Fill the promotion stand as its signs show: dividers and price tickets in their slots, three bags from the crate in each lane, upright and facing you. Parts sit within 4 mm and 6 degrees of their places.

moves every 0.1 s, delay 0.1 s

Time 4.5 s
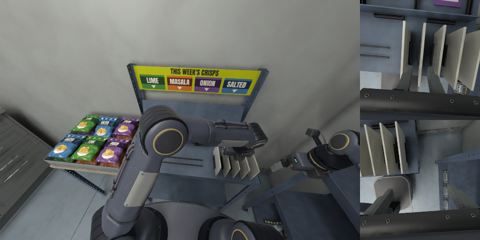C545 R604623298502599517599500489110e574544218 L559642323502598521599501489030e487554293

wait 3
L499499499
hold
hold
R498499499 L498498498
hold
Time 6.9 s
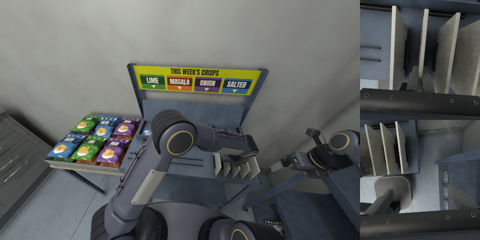C545 R604623298502599517599500489110e574544218 L559656323502598521599500489006e492559295

R488503506501500500460 L499459499
R476508514501500500460 L499448499
R463513523501500500500 L496443502
R454516530501500500460 L491443505
R450518533502500500460 L478457514
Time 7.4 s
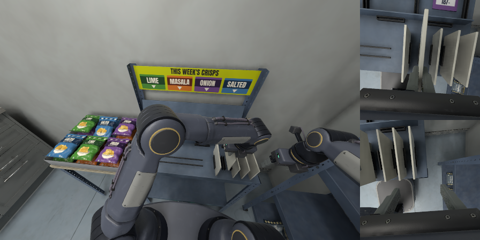C545 R596626304502598518599500489082e575544222 L559636324502598521599500489006e486553292

R450519533502500500460 L466472524
R456522528 L453486533
R464525522502500500500 L445495539
R478525513 L441499541
R490520505 L443499540
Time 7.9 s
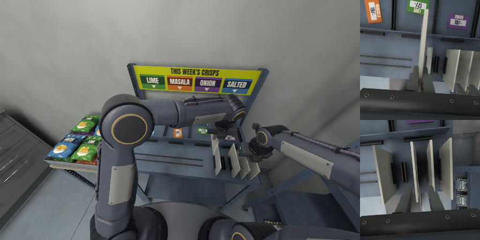C545 R572639320503598520599500488030e577541240 L537623340502598520599500489006e470547293

R497511501 L443499540
L442499541e466500510
R499500499 L443499540
L443499540
L443499540
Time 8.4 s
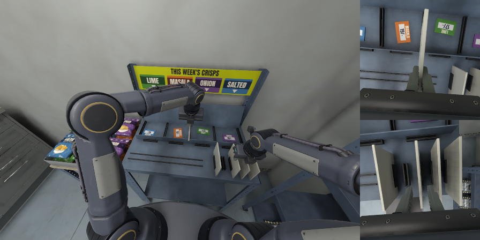C545 R571644321502598521599500488030e577541246 L508623362502598520599500489006e452547298

L443498541
L443499541
L445502540
L452512533
L462524526
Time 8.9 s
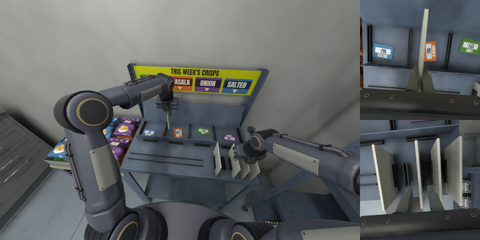C545 R571644321502598521599500488030e578541246 L479624383502598520599500489006e441550303

L478539514
R500499499 L490550504
L497550496
L499543493
L500528493
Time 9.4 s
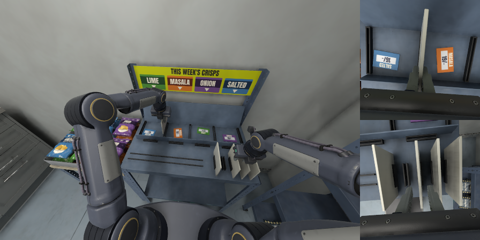C545 R571644321502598521599500488030e578541245 L471646388502598521599500489006e439556311

L500517495
L500507497
hold
hold
hold
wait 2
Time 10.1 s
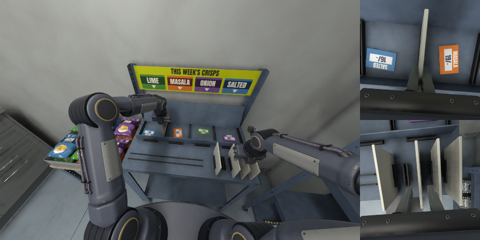C545 R571644321502598521599500488030e578541246 L471653387502598521599500489006e439558313

hold
R500500499
L499499499
hold
R500499499
hold
L501500500
L501501500500501500500
L501501500
L500501500
hold
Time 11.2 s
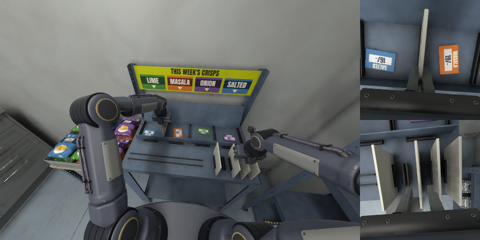C545 R571644321502598521599500488030e578541246 L471653387502598520599500488006e439558313

hold
L499499499
L499500498
hold
L500501499
L500503500
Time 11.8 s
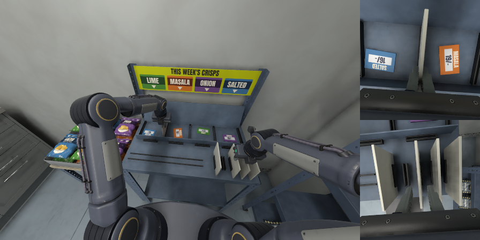C545 R571644321502598521599500488030e578541246 L471654387502598520599500488006e439558313

L500505500
L500505499
L500504499
L500504499
hold
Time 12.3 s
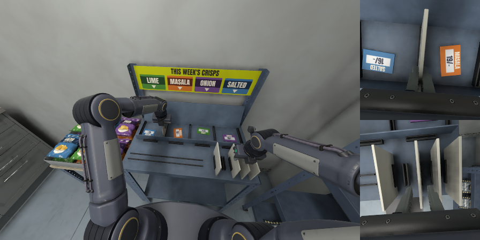C545 R571644321502598521599500488030e578541246 L471656387502598520599500488006e440559314

hold
hold
R500506500
R500513500
R499521500
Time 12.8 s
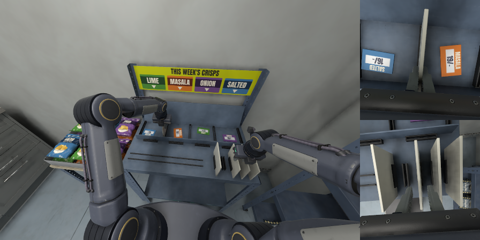C545 R571646322502598521599500488030e578541247 L471657387502598520599500488006e440560315

R499525500
R500524499
R500517499500500500470 L500499499500500499524
R499509499
R500503499
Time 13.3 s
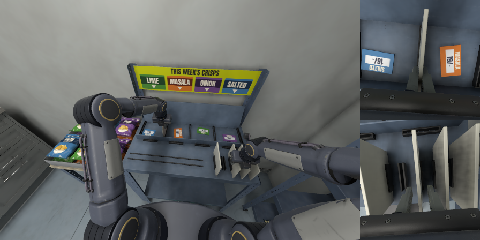C545 R571657322502598521599500488030e577542256 L471657387503598520599500488006e440560315

hold
R500499499
hold
hold
hold
R500497499 L499497499
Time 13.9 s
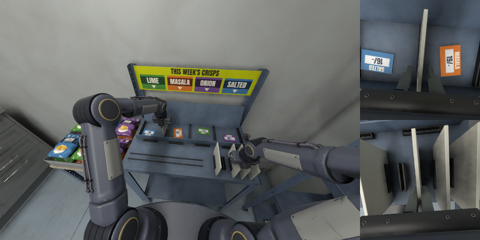C545 R571657322502598521599500488005e577542257 L471657387503598520599499488030e439560315

R500487499 L499486499
R499476500 L500473499500501501540
R498466505 L503464498499504502540
R497463513 L506465498497508504540
R493471530 L512479499493515507540
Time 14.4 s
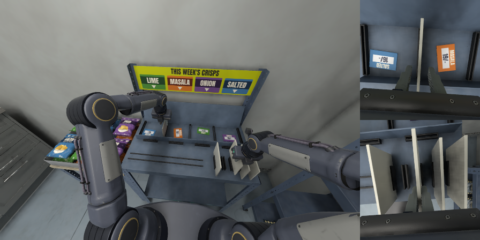C545 R571647323502598521599500488005e577541251 L472646387502598519599501484040e439557312

R489483547 L518495500489523511540
R486494561 L523506500486528514538
R484499567 L525509500486530516500
R484501568 L526507499486531516500
R485502566 L525506499486531515500
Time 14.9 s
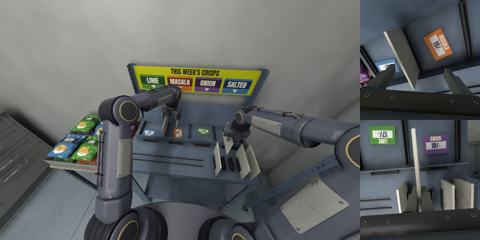C545 R565641351502598520599500488005e575543269 L482645387483599501580514442100e451565320

R486505559 L523509500485531515500
R488510549 L519513500485531515500
R492517531 L516519500486531516500
R495523514 L513523500487530515500
R498520502 L509526500488525513500
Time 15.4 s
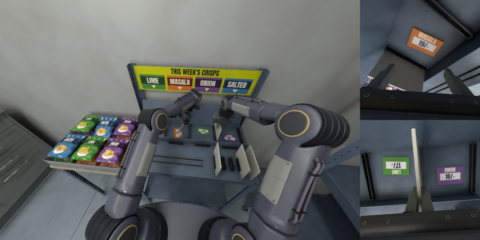C545 R559647376502598520599500488005e569554293 L493652387455589493532509406100e473583328

R499515497 L507528501491520510500
L504526501495512506500
L501520499498506502500
R499499499 L499512499
hold
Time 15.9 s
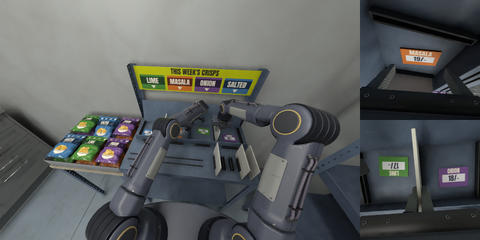C545 R558652376502598521599500488005e568556296 L496665388442582497506500400100e483596329

hold
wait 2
R499500499
R500501499
R500501499
R500501499
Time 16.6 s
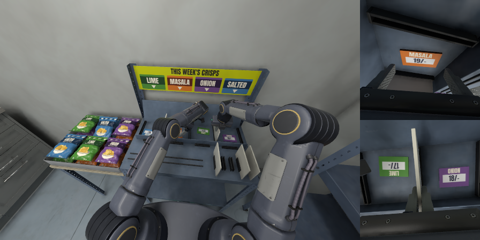C545 R558653376502598521599500488005e568556296 L496665388443582497506500400100e483597329

hold
hold
R498499499
R498500498
R499501499
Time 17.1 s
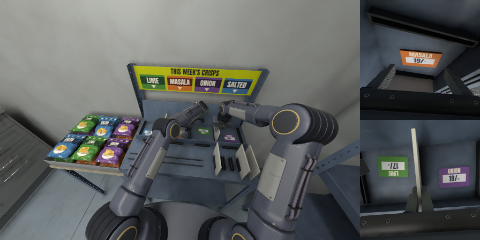C545 R558653376502598521599500488005e568557297 L496665388443582497506500400100e483597329

R500502499
R500503499
R499504499
R499505499
R499505499
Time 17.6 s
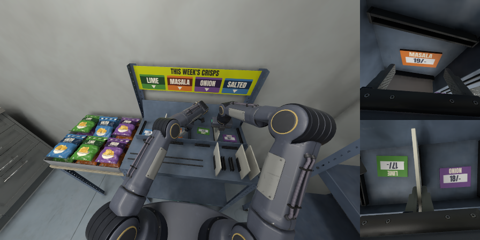C545 R558656376502598521599500488005e568557297 L496665388443582497506500400100e483597329

hold
R500500499
hold
hold
L499504499
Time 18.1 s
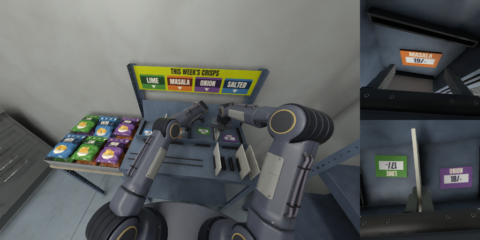C545 R559657376502598521599500488005e568558298 L496665388443582497506500400100e483597329

L498510499
L498514499
L498515499
L499513498
L499508498500500500472
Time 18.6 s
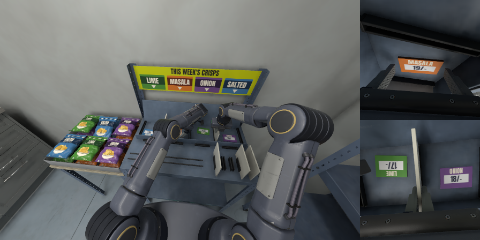C545 R559657376502598521599500488005e568558298 L496671388443582497506500400100e484599330

L499503499
hold
hold
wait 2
R499499499500500500524 L499498499
L499492499501500499500
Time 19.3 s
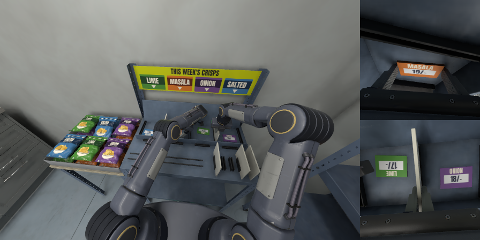C545 R559657376502598521599500488005e568558298 L496673388443582497506500400089e484600330

R499496500 L500482499502498498500
R499485500 L501467499506494494500
R500472499 L502454500510490489500e477460494
R501460493 L503444500515486484500e468450490
R504455485 L503439501518483481500
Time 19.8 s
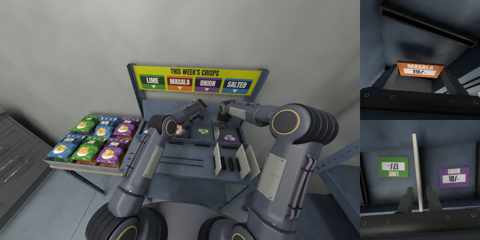C545 R559651376502598521599500488030e568556296 L496661388450587500514508401089e478589329

R510460472 L503437500520482479500
R517469460 L503438499521481478500
R522480450 L500448489520481479500
R523489445 L495462477520482479500
R522495445 L490477464519483480500
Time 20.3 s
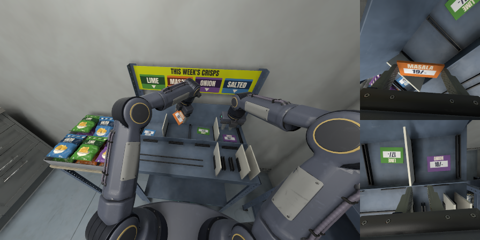C545 R565634361502598521599500488029e573546276 L498630387481596521551528419089e459561316

R520498450 L487490456517484482500
R521502451 L487501455517483482500
R523506447 L486509456519482480500
R519508454 L490516466516484482500
R512509469 L495522481512488486500
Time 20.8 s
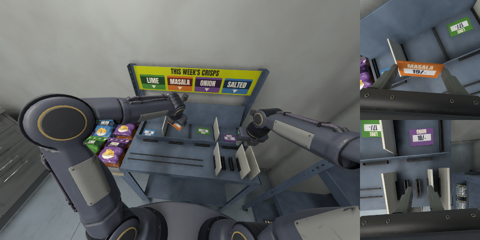C545 R577634333502598521599500488029e578541251 L492626367503586551582527450089e439542288

R508511482 L498525494510490489500
R506511486 L498525498509491490500
R505510486 L498525497509491490500
R503509490 L499526498509491490500e517505516
R501509495 L500526500509492491500e510511527
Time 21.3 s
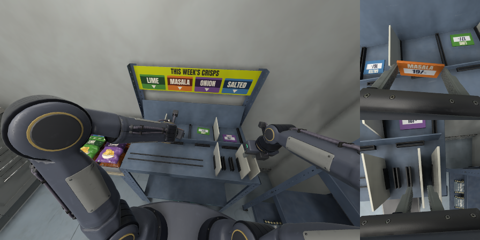C545 R581639322502598521599500488029e578541243 L490638363509573568594516471089e444541285

R500509498 L500527502509492491500e505517537
R500508498 L500526503509493491500e504521542
L500530504508493491500e510526545
L501532505507494492500e515529543
L501526504
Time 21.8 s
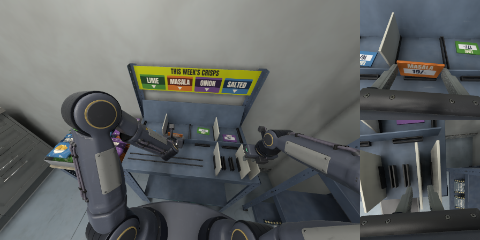C545 R582644321502598521599500489029e578541245 L490653364509561579599504486089e449550303

L500515503502499498500
hold
hold
hold
L500500499
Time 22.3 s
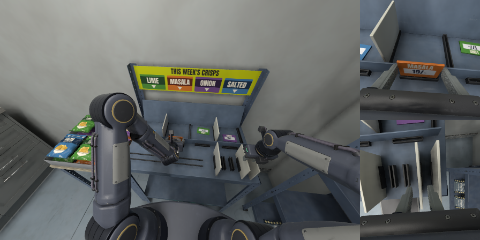C545 R582643321502598521599500488029e578541244 L491661365509557582599500489089e452557312

hold
L501501500
L501502500
L500502499
L499501499
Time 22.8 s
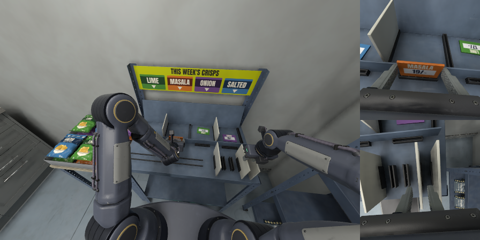C545 R582643321502598521599500488029e578541245 L491662366509557581599500489089e453557313

L500500500
L500500500
L499500498
L499501498501500499500
hold
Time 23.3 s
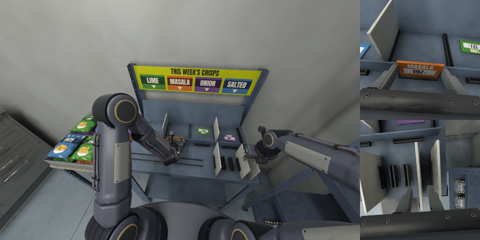C545 R582643321502598521599500488029e578541245 L491662365509557582599500489089e453558313

L499502499
L499504499
L499505499
L500505499
L500503499
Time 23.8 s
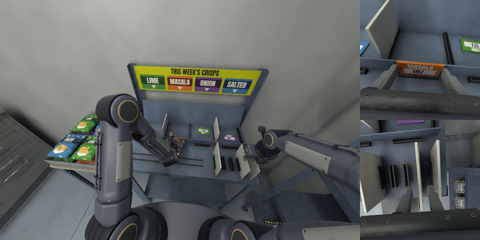C545 R582643321502598521599500488029e578541244 L491664365510557582599499489089e454559315

hold
hold
R499507499
R499514499
R499522499
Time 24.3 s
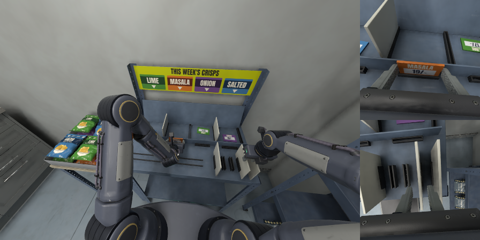C545 R582645321502598521599500488029e578541245 L491665365510556582599499489089e454560316

R500526499
R500524499
R499518499500500500470 L499500499500500500513
R499509499
hold
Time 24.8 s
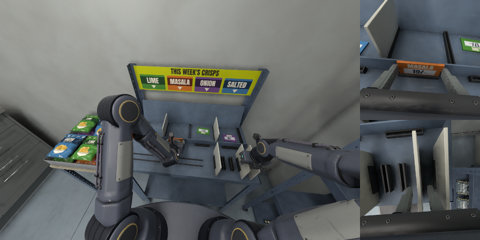C545 R582657321502598520599500488029e579542255 L491665365510556582599499489089e454560316

hold
L500500500
hold
R500497499 L500498499
R500487499 L499492494
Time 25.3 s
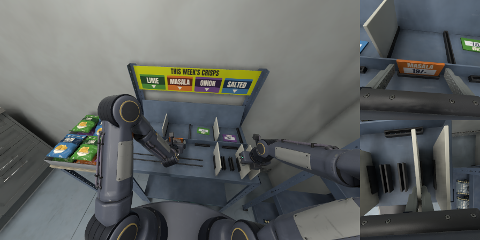C545 R582657321502598520599500488005e579542255 L491665365510557582599499489102e454560316

R499475500 L498485488500500500462
R495462502 L497477483498497496500
R490453507 L497471484496492491500e484474469
R480451517 L497467489492486483500e478473463
R470453527 L495467495489479475500e472476462
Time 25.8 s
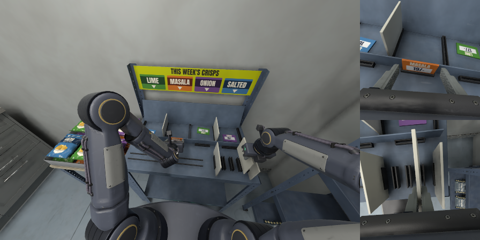C545 R579640323502598520599500488005e578541245 L490655359509559580599490496077e450553308

R461460535 L488475504488474472500
R456467540 L481484511487472472500
R451477544 L473492517487469472500
R450487546 L469498520487468473500
R448495547 L467502520487468474500
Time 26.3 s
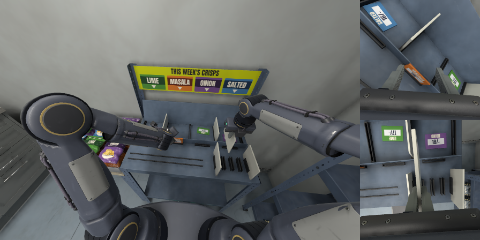C545 R558623343502598520599500488005e576541257 L481646364505573568572451548064e436545294

R448499547 L468501520487468474500
R449503545 L468501520488467475500
R450509545 L467501521488466476500
R453520542 L468501521488465479500
R456531540 L468501521488463481500
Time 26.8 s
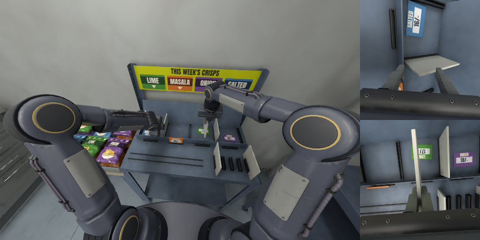C545 R532625368502598520599500488005e563547284 L465646376504585552506448585064e428547294

R463539534 L468501520488462483500
R470542527 L468501519489462484500
R480540515 L470501519489462484500
R489536504 L472503518488461485500e494517521
R497526498 L477509514488461486500
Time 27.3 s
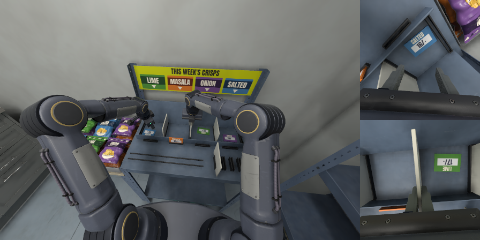C545 R515646382502598520599500488005e549560304 L448647387502594534435476572064e424553301

R501517496 L484518509489462488500e508516524
R502508497 L491528504490466491500e519513525
L498534500492474494500e529511524
L500531498496484497500e527510519
L501523498498492499500e519508513
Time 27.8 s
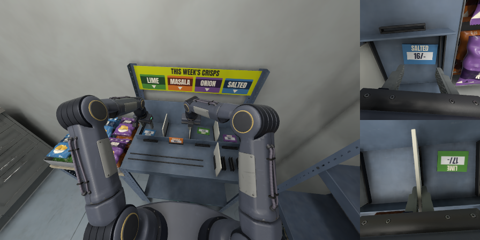C545 R515652381502598520599500488005e547562306 L442661391504598517403500525064e430561313

L500513498
hold
hold
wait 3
L502499499
R501499499
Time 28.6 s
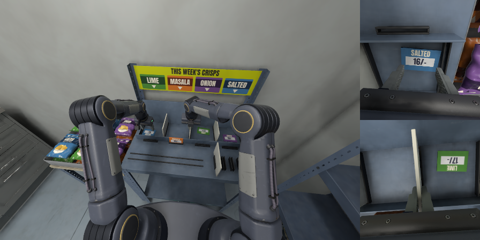C545 R515652381502598520599500488005e548562306 L442666390504599517402500521064e435563316

L502499499
hold
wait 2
R501499499501500500500
R501500499
R501501499
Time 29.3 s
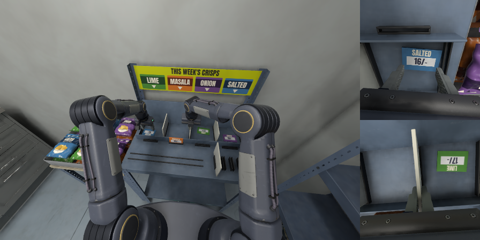C545 R515652381502598521599500488005e548562306 L442666390504599517402500521064e435563316

R501501499
R501501499
R501500499
hold
R500499499
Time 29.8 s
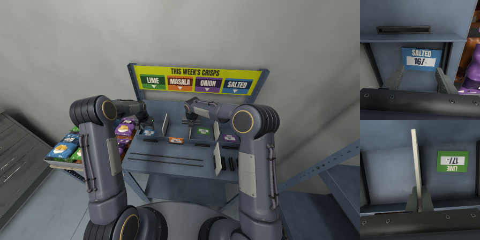C545 R515653381502598521599500488005e548562306 L442666390504599517402500521064e435563316

R500500499
R500501499
R501502499
R501504499
R501505499
R501505499
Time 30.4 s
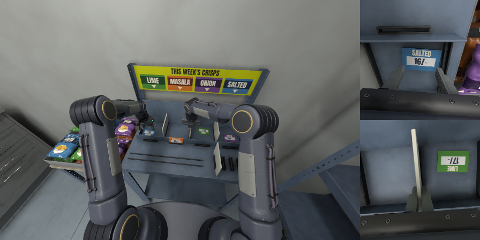C545 R515654381502598521599500488005e547563307 L442665391504599517402500521064e435563316

R501504499
R501503499
hold
R500499499
hold
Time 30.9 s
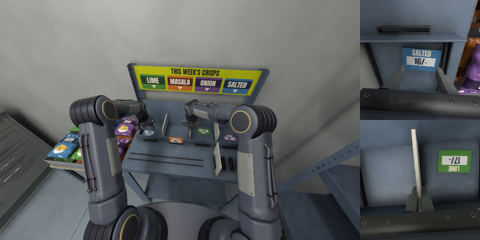C545 R515657381502598521599500488005e547564307 L442665390504599517402500521064e435563316

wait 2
R501499499500500500524 L500505499
R501496499 L500511499e505505506
R501485499 L500515499e509507508
R501470498 L501515499e511507508
R505456493 L500512499e509506507
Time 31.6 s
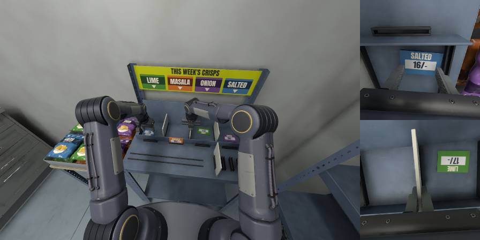C545 R515653381502598521599500488009e547563307 L442670391504599517402500521064e437564318

R511449487 L501508499e508504505
R521452476 L507503499e511502503
R529460467 L513502497e516501502
R537470459499500500500 L518502497500500500500e520500502
R541480455 L517501497e520500501
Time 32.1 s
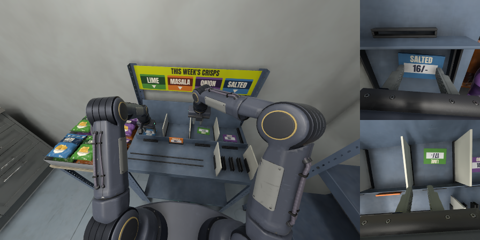C545 R525630371502598521599500488029e556551293 L445673391504598517402500521064e442565320

R545489451498500500500 L511498497501500500500e515498499
R546496449 L505493496503500500536e508493495
R545500449 L500487494509500498500e501484485
R546503448499500500500 L498483491516500497500e496477477
R543507450498500500500 L497485489518500496500e489479477
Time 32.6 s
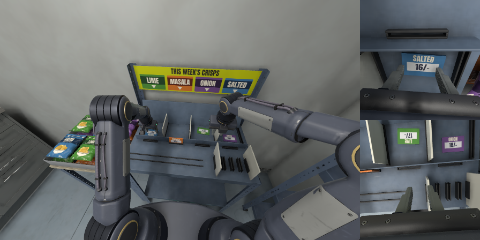C545 R547626345502598520599500489029e571542267 L448669389505597525402500521070e448561317

R542510453 L497488490516500497500
R534511462 L497494494509500498500
R525509472
R514506484
hold
